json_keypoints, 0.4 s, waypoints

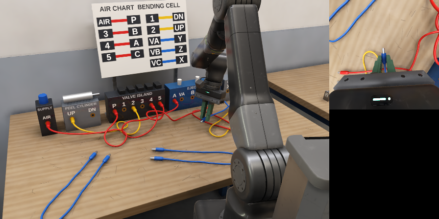R 567 28 60, -17 16 -97, 67 74 0, 13. Base. Camera -433 259 642, 88 -6 -48, -6 -100 2
{"arm": {"points": [586.7, 9.2, 176.6, 555.7, 16.0, 59.8, 577.7, 40.0, 59.9]}, "base": [0.0, 0.0, 0.000]}

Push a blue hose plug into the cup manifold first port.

{"arm": {"points": [626.0, -57.7, 218.7, 613.3, -29.8, 102.2, 633.2, -28.0, 102.2]}, "base": [-0.1, 0.0, 0.000]}
